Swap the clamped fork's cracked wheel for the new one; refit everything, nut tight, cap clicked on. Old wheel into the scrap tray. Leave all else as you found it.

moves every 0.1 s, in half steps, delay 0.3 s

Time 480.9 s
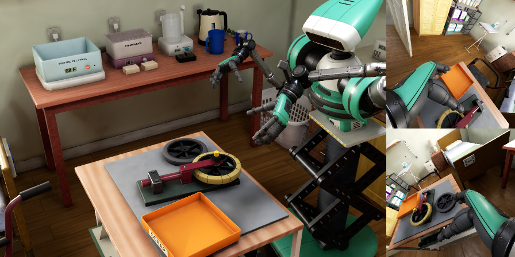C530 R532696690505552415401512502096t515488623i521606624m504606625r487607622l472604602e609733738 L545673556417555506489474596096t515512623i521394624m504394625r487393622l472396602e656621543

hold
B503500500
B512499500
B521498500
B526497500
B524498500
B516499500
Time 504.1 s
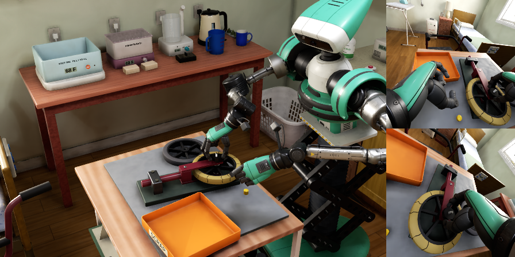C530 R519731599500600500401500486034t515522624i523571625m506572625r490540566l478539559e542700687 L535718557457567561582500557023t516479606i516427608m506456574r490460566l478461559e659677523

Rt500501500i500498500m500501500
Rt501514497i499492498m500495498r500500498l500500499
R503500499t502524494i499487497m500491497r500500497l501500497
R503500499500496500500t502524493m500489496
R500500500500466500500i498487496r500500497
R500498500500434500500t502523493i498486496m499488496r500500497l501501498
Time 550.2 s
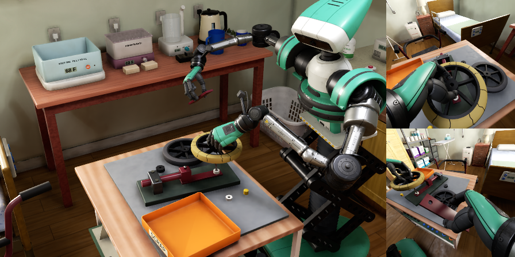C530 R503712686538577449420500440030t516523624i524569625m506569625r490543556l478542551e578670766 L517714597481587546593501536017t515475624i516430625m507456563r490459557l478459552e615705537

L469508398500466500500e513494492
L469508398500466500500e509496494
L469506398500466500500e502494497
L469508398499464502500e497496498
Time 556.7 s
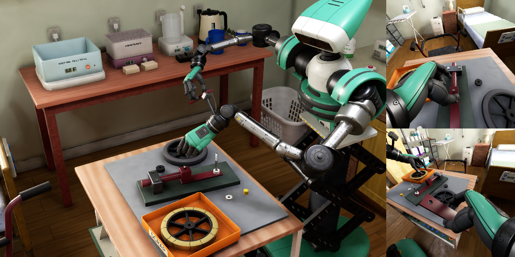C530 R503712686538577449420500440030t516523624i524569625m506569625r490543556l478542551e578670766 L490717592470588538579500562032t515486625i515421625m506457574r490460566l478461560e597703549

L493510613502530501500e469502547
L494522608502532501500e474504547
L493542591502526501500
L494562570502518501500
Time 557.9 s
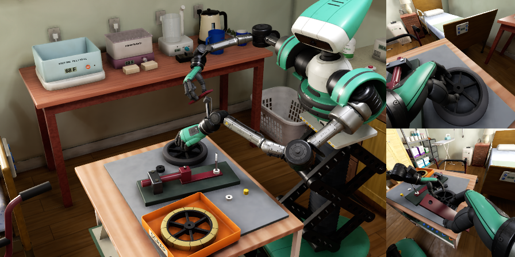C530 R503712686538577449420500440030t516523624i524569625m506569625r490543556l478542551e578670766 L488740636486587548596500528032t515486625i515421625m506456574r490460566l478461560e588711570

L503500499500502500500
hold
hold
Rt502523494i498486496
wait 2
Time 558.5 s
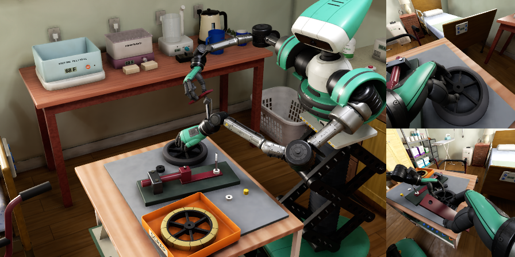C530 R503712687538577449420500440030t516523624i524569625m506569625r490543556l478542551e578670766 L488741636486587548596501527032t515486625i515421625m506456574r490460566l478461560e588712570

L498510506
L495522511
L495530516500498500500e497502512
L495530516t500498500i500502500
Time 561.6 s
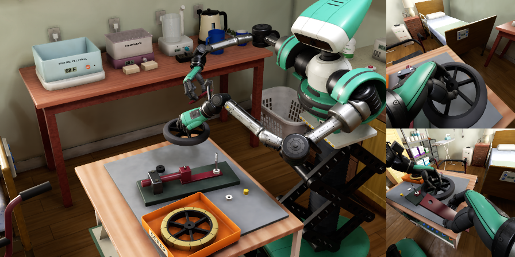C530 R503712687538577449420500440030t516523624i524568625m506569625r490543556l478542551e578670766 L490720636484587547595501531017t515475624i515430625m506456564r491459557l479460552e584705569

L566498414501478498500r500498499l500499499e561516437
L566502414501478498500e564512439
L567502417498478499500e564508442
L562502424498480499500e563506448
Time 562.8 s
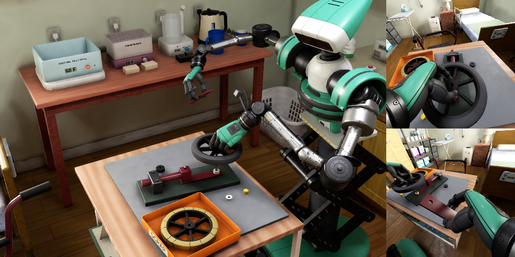C530 R503712686538577449420500440030t516523624i524568625m506569625r490543556l478542551e578670766 L518718599469586540579500561017t515475624i515430625m506455563r490457556l478458551e612709541

L500504500
L499512502
L500518500
L500522500
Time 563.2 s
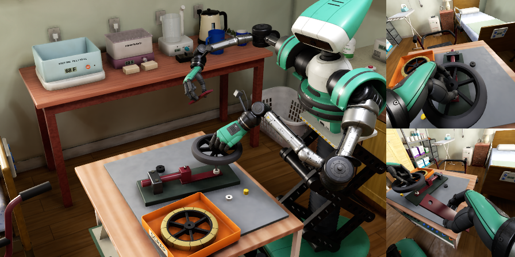C530 R503712686538577449420500440031t515523624i524568625m506569625r490543556l478542551e578670766 L518718599469586540579500561017t515475624i515430625m506455563r490457556l478458551e612709541

L501532498t504479494
L503546499
L502556501
L502556501
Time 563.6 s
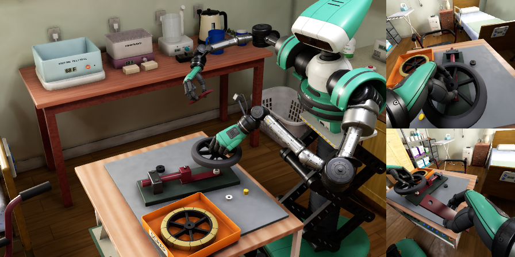C530 R503712686538577449420500440031t515523624i524568625m506569625r490543556l478542551e578670766 L518723599469586540579500561017t515475624i515430625m506455563r490457556l478458551e613711542

L500548500
L501542498e512508500
L503526499e506502499
L500514500t502484496i502515496
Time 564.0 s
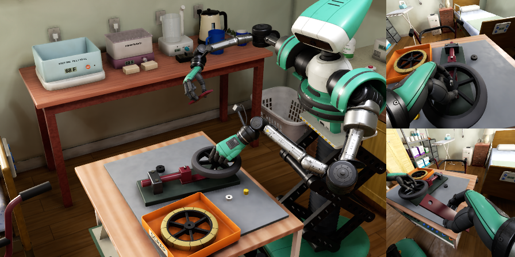C530 R503712686538577449420500440031t515523624i524568625m506569625r490543556l478542551e578670766 L518735599470587540579500561017t516475624i515430625m506455563r490457556l478458551e617714542

L500504500t501495499i501505499
Lt500501500i500499500
Lt500501500i500499500
Lt500502500i500498500
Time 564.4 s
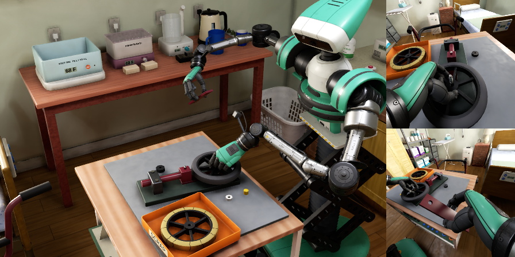C530 R503712686538577449420500440031t515523624i524568625m506569625r490543556l478542551e578670766 L518740599469586540579500561017t516475624i515431625m506455563r490457556l478458551e619716542

Lt500502500i500498500
Lt500506500i500494500m500500502r500501501l500501501
Lt500511500i500489500m500501506r500501502
Lt500509500i500492500r500502506l500501504
Lm500500506r500501504l501503505
Lm500500506r500503504l501502506
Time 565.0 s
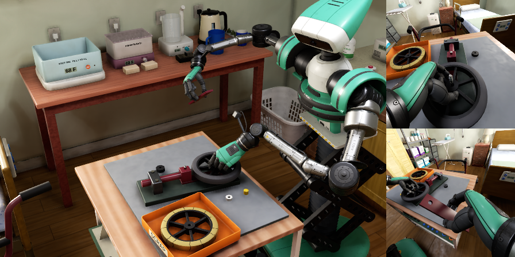C530 R503712687538577449420500440031t515523624i524568625m506569625r490543556l478542551e578670766 L518740599469586540579500561023t516479624i515426625m506455563r490457556l478458551e619716543

Lm500500505r500501505l500500503
Ll500499503
Ll500500502
Lm500500501r500500502
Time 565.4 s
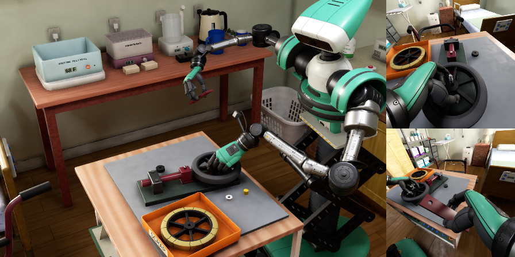C530 R503712687538577449420500440031t515523624i524568625m506569625r490543556l478542551e578670766 L518740599469586540579500561035t516488624i515419625m506456571r490459561l479461556e619716543

Lr500500501
hold
L501496498
L507482493
L514464483
L522442474
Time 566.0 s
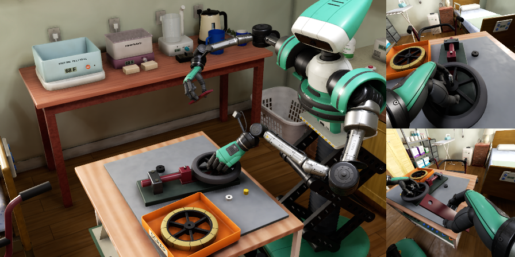C530 R503712687538577449420500440031t515523624i524568625m506569625r490543556l478542551e578670766 L518740599469586540579500561036t516488624i515419625m506456574r490460566l478461559e619716543

L526430467
L531436456501494503500
L532454444504488505500t500497500i500503500e543468464
L534482429507478507500t500495500i500505500
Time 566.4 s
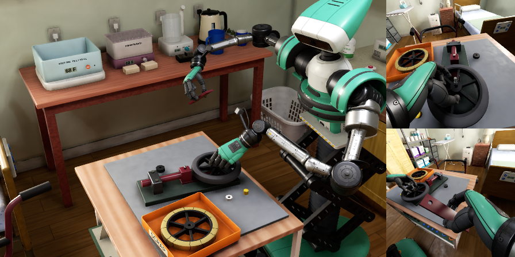C530 R503712687538577449420500440031t515523624i524568625m506569625r490543556l478542551e578670766 L520733596469586540579500561036t516488624i515419625m506456574r490460566l478461559e620713540

L534506419511472509500i500505500
L532522418511468512500t499496500i500505500
L530530422511468512500t499496500i500504500
L526542435508472510500
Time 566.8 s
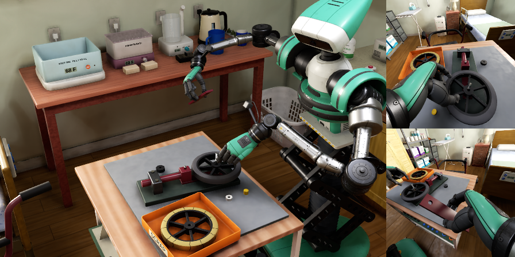C530 R503712687538577449420500440031t515523624i524568625m506569625r490543556l478542551e578670766 L526724585463584539574501568032t516486624i515421625m506456574r490460566l478461559e629707533

L520556451507478507500i500503500
L511572469t501491499i501510499m500500498r500499498l501500499e531500501
L507578483t500499500i500501500m499500500r500499500l501500500e518508505
L503566492t501491499i501508499m500500499r500500499l501500499e509514508
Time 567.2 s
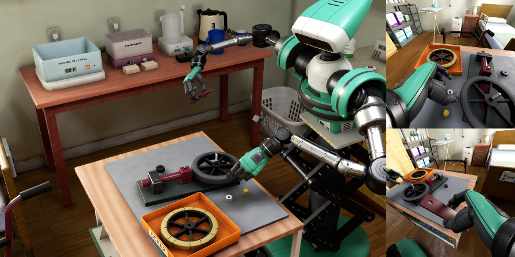C530 R503712686538577449420500440031t515523624i524568625m506569625r490543556l478542551e578670766 L532729569448578535557501582025t515481624i515426625m506456574r490460566l478461559e644703529

L501546498t499503501i499495501m500500501r500500501l500500501e503516509
L500524500e501510506
Le501504503
hold
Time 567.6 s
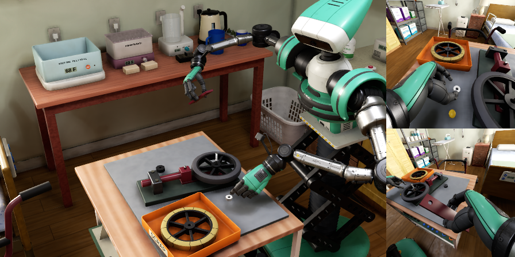C530 R503712686538577449420500440031t515523624i524568625m506569625r490543556l478542551e578670766 L533744564446577534553500585018t515477624i516431625m506456573r490459565l479461559e649705530

Lt500501500
hold
hold
hold
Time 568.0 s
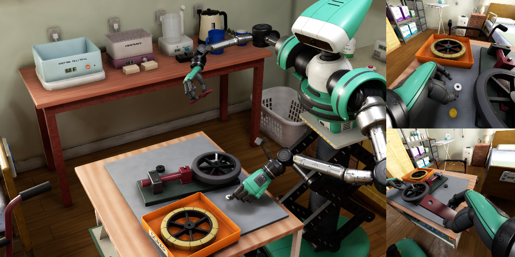C530 R503712687538577449420500440031t515523624i524568625m506569625r490543556l478542551e578670766 L533747564445577534553500585022t515479625i515427626m506456574r490459566l479461560e649706530

L491508506
L482516512
L478522515
L481520511t500498500i500502500
L488518507t501493499i501507499m500500499r500500499l500500499
L496514502t500498500i500502500m500500501r500501500l501500500
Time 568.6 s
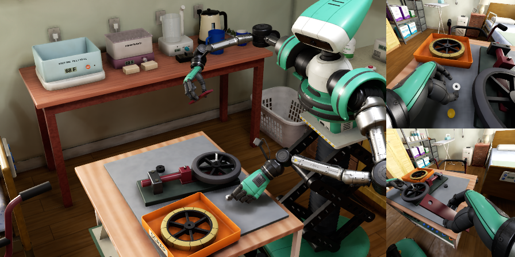C530 R503712686538577449420500440031t515523624i524568625m506569625r490543556l478542551e578670766 L532749566446577534553500585022t515479625i515427626m506456574r490459566l479461560e648708532

L500510500t500499500l501500500
Lm500500501r500500501l500500501
hold
hold
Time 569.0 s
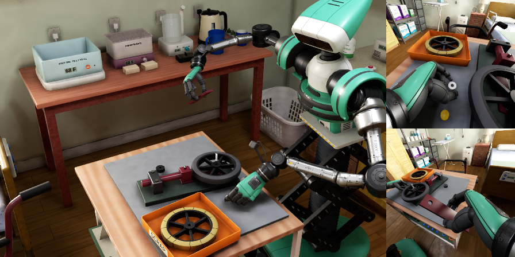C530 R503712687538577449420500440031t515523624i524568625m506569625r490543556l478542551e578670766 L529753567446577534553500585016t515475624i516431625m506457574r490460565l479461559e645712534

Lt500498499i500504499
Lt500493498i501509498m500500498r500500498l500500498
Lt500488497i501513497m500500497r500500497l501500497
Lt500488497i501511497m500500497
Lt500493499i500506499m500500497r500500497l501499497
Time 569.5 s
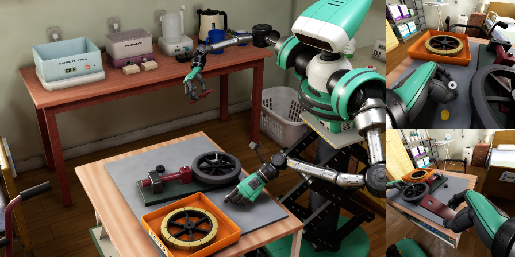C530 R503712687538577449420500440031t515523624i524568625m506569625r490543556l478542551e578670766 L529753567446577534553500585016t516475624i515431625m506457575r490460566l479461560e645712534

Lt500497500i500502500m500500497r500500497
L500496500t500499500i500501500m500500497l500500498
L502480501m500500497r500500497l500500498
L502458501t500497499i501504499m500500497
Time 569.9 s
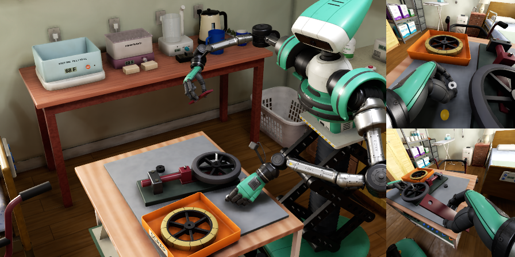C530 R503712687538577449420500440031t515523624i524568625m506569625r490543556l478542551e578670766 L529753567446577534553500585009t516470623i515436624m506457571r490460563l479460556e645712534

L500430500r499499498e492476483
L500410500m500499499l500499499e487470480
L498398506t500496500e480472482
L494400520500502500500r500499499e471484493
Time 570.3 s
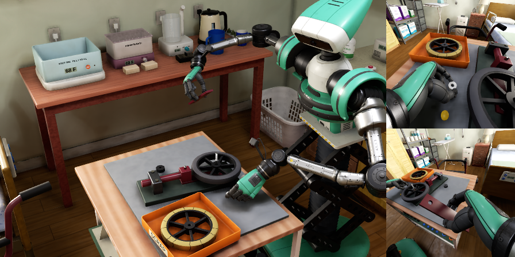C530 R503712686538577449420500440031t515523624i524568625m506569625r490543556l478542551e578670766 L529748567446577534553500585010t516471623i516436625m507456567r491460560l479460554e645711534

L484418547500510500500e455502504
L475444575500520500500e441518517
L468468592500526500500e433528525
L466480595500526500500t500496499e431526532
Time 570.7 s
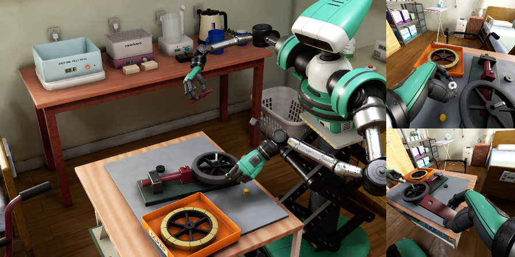C530 R503712686538577449420500440031t515523624i524568625m506569625r490543556l478542551e578670766 L528728570446576535554500584010t515471624i516436625m507456566r490459559l478459553e641706530

L467486593500524500500t500495499i500505499e432522534
L471488581500520500500t500496499i500504499
L481498554500514500500
L491510528
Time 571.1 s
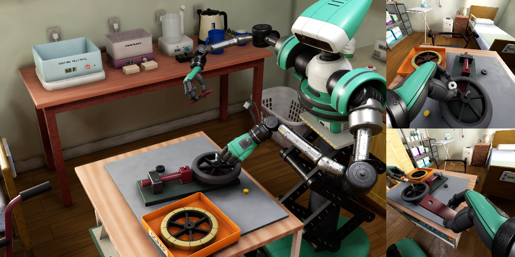C530 R503712686538577449420500440031t515523624i524568625m506569625r490543556l478542551e578670766 L522721589453577543568500574010t515471624i516436625m507456566r490459559l478459553e628711535

L499510509501502503500
hold
hold
L500498500
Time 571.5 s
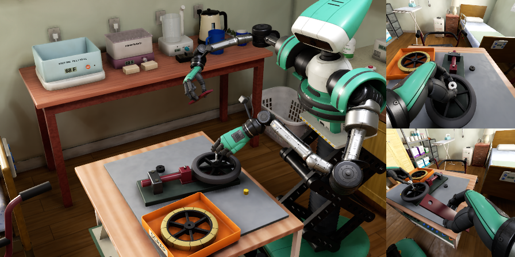C530 R503712687538577449420500440031t515523624i524568625m506569625r490543556l478542551e578670766 L518722599456577547573500568010t515471624i516436625m507456566r490459559l478459553e620714540

hold
hold
hold
hold
L499506497
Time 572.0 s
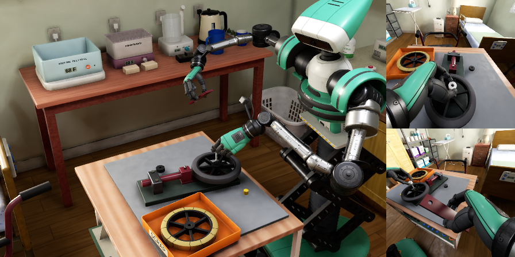C530 R503712687538577449420500440031t515523624i524568625m506569625r490543556l478542551e578670766 L518722599456576547573501568010t515471624i516436625m507456566r490459559l478459553e620714541

L498514496
L499520497
L500522500
L500534500
L500544500
L500548500
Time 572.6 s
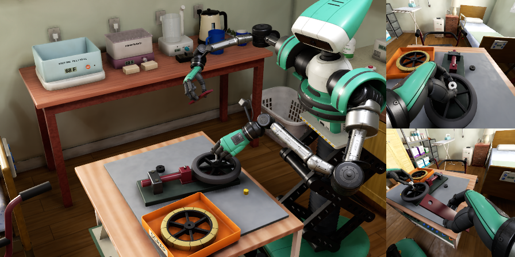C530 R503712687538577449420500440031t515523624i524568625m506569625r490543556l478542551e578670766 L518724598456576547573501568010t515471624i516436625m507456566r490459559l478459553e621715541

L500542500e512506500
L500528500t501495499
L501514498t500496499i500503500
Lt500499500i500501500
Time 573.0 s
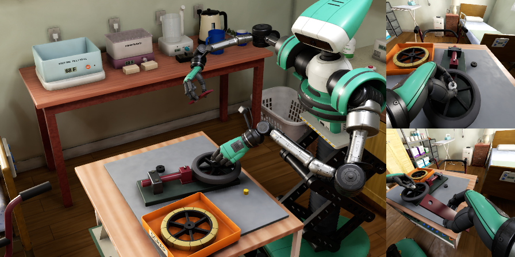C530 R503712687538577449420500440031t515523624i524568625m506569625r490543556l478542551e578670766 L518732599456576547573501568010t515471624i516436625m507456566r490459559l478459553e624717542

Lt500501500i500499500
L500500500t500502500
Lt500502500i500498500
Lt500503500i500497500
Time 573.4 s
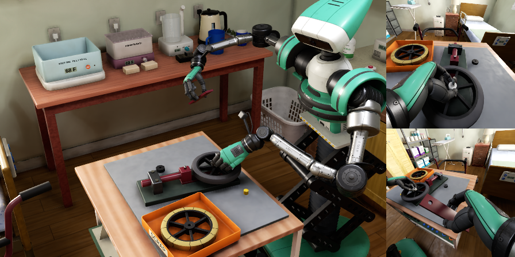C530 R503712687538577449420500440031t515523624i524568625m506569625r490543556l478542551e578670766 L518737598456576547573501568010t516471624i515436625m507456566r490459559l478459553e625717541

Lt500503500
Lt500503500i500498500m500501503r500500502l500501502
L500498500i500498500m500501505l501502503
Lm500500506r500503504l501502503
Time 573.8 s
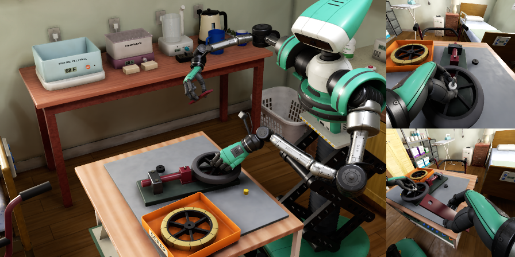C530 R503712687538577449420500440031t515523624i524568625m506569625r490543556l478542551e578670766 L518737598456576547573501568015t516474624i515433625m507456566r490459559l478459553e625717542

Lm500500505r500502504l501501503
Lm500500502l500500502
Li500499500m500500502r500500502l500500502
R499498497500498500500 L501496498r500500502
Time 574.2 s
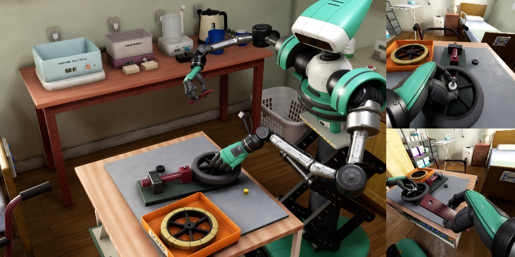C530 R503712687538577449420500440031t515523624i524568625m506569625r490543556l478542551e578670766 L518737598456576547573501568017t515476624i516431625m507456572r490460562l479461556e625717542

R500500478502492504500 L511484490l500500502
R500500457503484509500 L520466480r500499501
R502502432505476515500 L531446468r500499501
R502502417505470518500 L537436455t500504500i500497500
